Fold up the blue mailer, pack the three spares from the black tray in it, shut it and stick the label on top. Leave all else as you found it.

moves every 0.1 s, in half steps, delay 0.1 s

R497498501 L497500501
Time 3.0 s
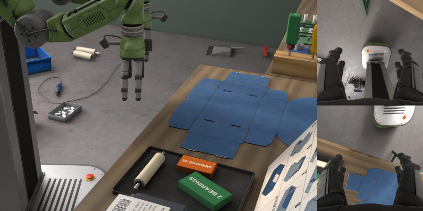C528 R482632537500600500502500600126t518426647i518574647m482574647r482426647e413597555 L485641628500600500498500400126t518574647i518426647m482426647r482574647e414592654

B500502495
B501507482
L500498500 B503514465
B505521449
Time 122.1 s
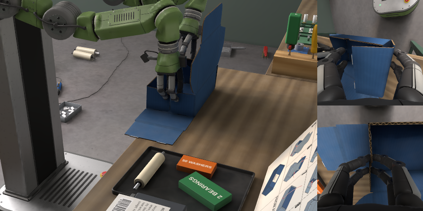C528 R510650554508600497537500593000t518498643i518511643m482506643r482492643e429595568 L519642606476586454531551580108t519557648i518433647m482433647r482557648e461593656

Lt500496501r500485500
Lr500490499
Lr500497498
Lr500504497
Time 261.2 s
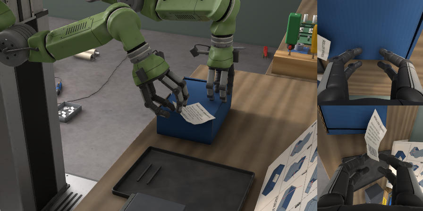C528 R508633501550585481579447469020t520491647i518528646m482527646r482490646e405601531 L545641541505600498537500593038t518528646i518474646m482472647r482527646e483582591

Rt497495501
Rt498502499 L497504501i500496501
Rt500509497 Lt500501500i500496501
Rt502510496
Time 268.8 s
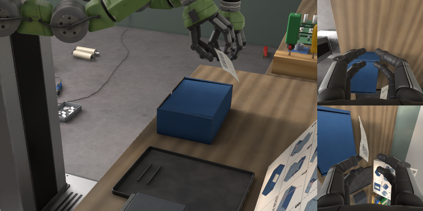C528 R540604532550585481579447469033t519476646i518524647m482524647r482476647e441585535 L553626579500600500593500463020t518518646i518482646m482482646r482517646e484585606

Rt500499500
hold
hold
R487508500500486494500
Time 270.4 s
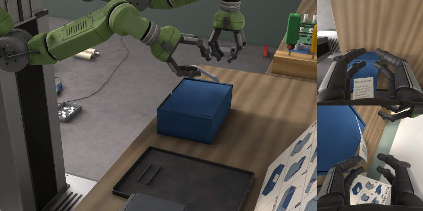C528 R527614534584552514549415520033t518476647i518525647m482524647r482476647e403604530 L553626579500600500593500463020t518518646i518482646m482482646r482517646e484585606

R472518503487480470500
R480510502492488480500
hold
hold
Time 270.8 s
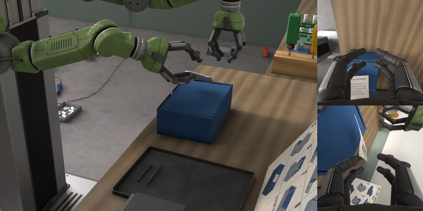C528 R523617534590539522532410530033t519476646i518525647m482524647r482476647e392608533 L553626579500600500593500463020t518518646i518482646m482482646r482517646e484585606

Rt500500501
hold
Rt499500501
hold
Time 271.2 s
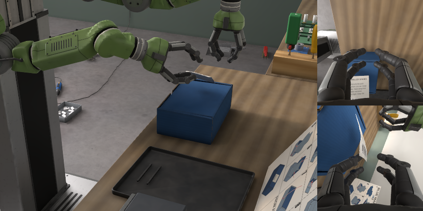C528 R523617534590539522531410530033t519476647i518525647m482524647r482476647e392608533 L553626579500600500593500463020t518518646i518482646m482482646r482517646e484585606

hold
hold
Rt500500499
hold
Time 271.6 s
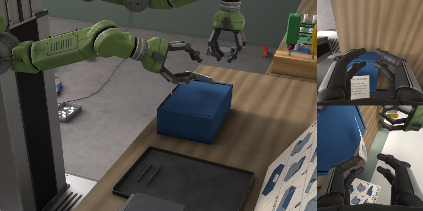C528 R523617534590539522531410530033t518476647i518525647m482524647r482476647e392608533 L553626579500600500593500463020t518518646i518482646m482482646r482517646e484585606

R498506499
R498520499
R498532499t501500500
R496536499
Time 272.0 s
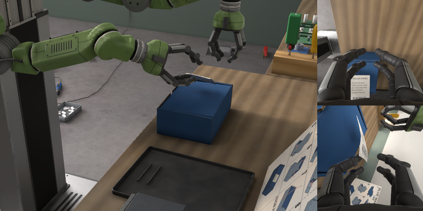C528 R523620534590539522531410530033t518476646i518525647m482524647r482476647e392608533 L553626579500600500593500463020t518518646i518482646m482482646r482517646e484585606

R495536496503500499500 L487500489
R494536494 L461504466
R494534492503500499500 L440506446
R493534489503500499500 L435508438
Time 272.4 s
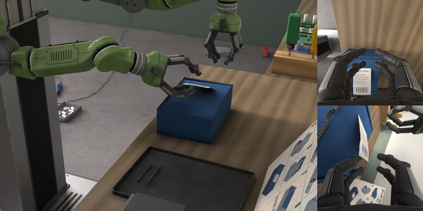C528 R522627533590538522531410529033t519476646i518525647m482524647r482476647e390609533 L548627575500600500593500463020t518518646i518482646m482482646r482517646e482585606

R494528492503500499500 L437512436
R498514495503500499500 L442518434
Rt499500501 L449526432
L459536433
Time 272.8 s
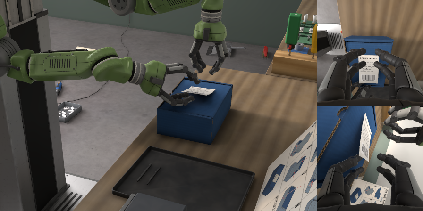C528 R522632531590537523530409528033t519476646i518525647m482524647r482476647e390611534 L536630561500600500593500463020t518518646i518482646m482482646r482517646e475587603

L471540444
L484538471
L494532494
L499526502
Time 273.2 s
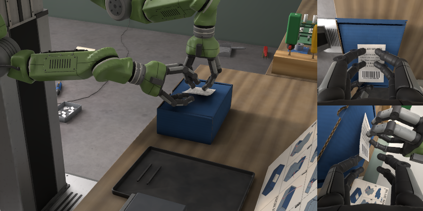C528 R522632531590537523530409528033t518475647i518525647m482524647r482476647e390611534 L531638552500600500593501463020t518518646i518482646m482482646r482517646e473590599

L499520502
Rt500500499 L499516502
L499514504
L499514504r500502501
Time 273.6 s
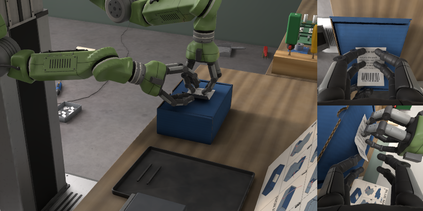C528 R522632532590537523530409528036t518473648i518525647m482524647r482476647e390611534 L532641552500600499593500463019t518517646i518482646m482482646r482516646e472592599

Rt501504499 Lm500500501r500503501
Rt501504499
Rt500504498 Lt501502502r500504502
R497498497t500504498 Li500500501
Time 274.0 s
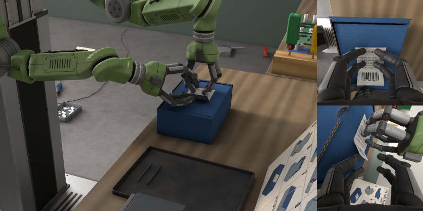C528 R522632532590537523530409528035t519474647i518525647m482524647r482476647e390611534 L532641552500600499593499463019t518517646i518482646m482482646r482516646e473592599

R494500492 Lm500501501r500505502
R492498487t500505499
R491496482 Lr500506502
R490494480t499506498 Lt500503501
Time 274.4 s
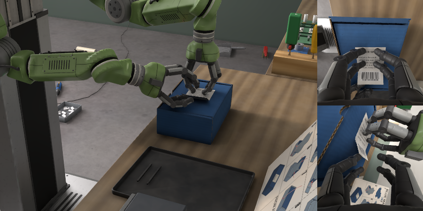C528 R521633530590537523530409528036t519473647i518525647m482524647r482476647e390611534 L532641551500600499593499463018t519516646i518482647m482482647r482516646e472592599

R488492475 Lt500504501m500501500
R487498481t499500500 Lr500506502
R497500490t500498501 Li500500499
Rt500497501
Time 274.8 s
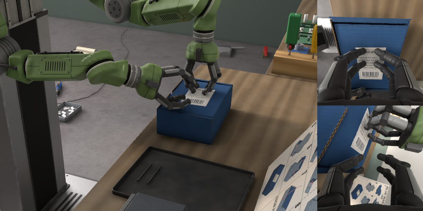C528 R519632526590537523530409528031t518478646i518525647m482524647r482476647e390611536 L532641551501600499593499463018t519517646i518483647m482483647r482518646e473592599

Li500499500
Lt500504502m500499500
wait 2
R502502501
R504502501 Lr500506502
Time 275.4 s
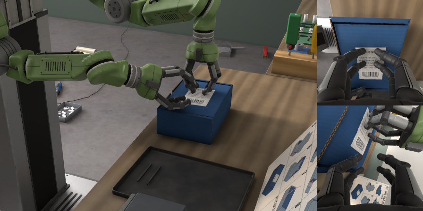C528 R519632526590537523530409528033t518476646i518525647m482524647r482476647e390611536 L532641551501600499593499463019t519517647i518482647m482482647r482517646e472592599

Lt500505502
hold
hold
R506482481485500507500
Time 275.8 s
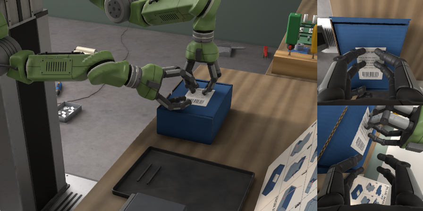C528 R520632526590537523530409528033t518476646i518525647m482524647r482476647e390611536 L532641551501600499593499463019t519517647i518482647m482482647r482517646e472592599

R511464461474502514500 L496514505t500505501
R515460450479508525500 L490512509t500506501r500506502
R515470448490516530500 L484510509
R514476452499522534500 L482510496
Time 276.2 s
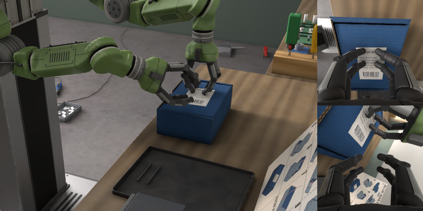C528 R521627519587547516539416538033t518475646i518525647m482524647r482475647e395609534 L531641552501600499593499463021t518519647i518482647m482482647r482520647e472592600

R510482457504524533500 L482510479t500499500i500502499m500502499r500499500
R509484461507526530500 L480510466t500492498i500509497m500509497r500489497
R507488460507528528500 L479510461t500491497m500510497r500489497
R507488462506528527500 L479510461i500508498r500490497
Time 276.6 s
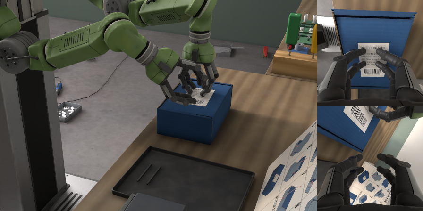C528 R524624510575566504562427529033t518475646i518525647m482524647r482475647e407606530 L529641548501600499593499464019t519520647i518484646m482484646r482520647e471592599

R506488464506530527500 L479506461t500496499m500503499r500494498
R505488466504530525500 L479504461t500497500i500503499m500502499r500495499
R505488466502532524500 L487504464t500499501i500501500r500498500
R505488466500532523500 L508502469t499509504i500490503m500490503r500508503
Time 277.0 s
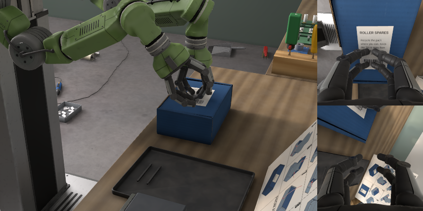C528 R525622501561579492579440511033t518475646i518525647m482524647r482475647e418601527 L525642540500600500593500464002t519510643i518492644m482492644r482509643e471591594

R505488468501530522500 L530502481t499512504m500490503
R503492480500520513500 L533502503t499514505i500490503r500511504
R501498492 L522506529t500512504i500494502m500496502r500509503
L513508542t500510503i500496501m500498501
